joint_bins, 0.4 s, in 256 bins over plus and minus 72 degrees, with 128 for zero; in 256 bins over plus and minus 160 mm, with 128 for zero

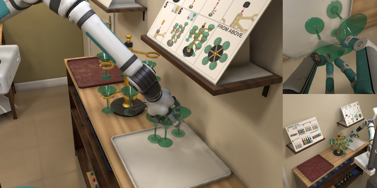R joints 31 51 80 51 43 -100, 726 -250 1027, 51 31 -81, 69 42 59, 13, tips 0 -6 146, 45 -15 147, 11 15 147, -11 15 147, -44 -15 147. Torso joints 808. Base. Camera 417 -1045 1587, 21 85 -49, 97 -23 4

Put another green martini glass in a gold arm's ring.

129 106 161 137 122 113 22 128 128 128 128 128 128 128 128 128 128 128 128 128 128 128 128 128 128 128
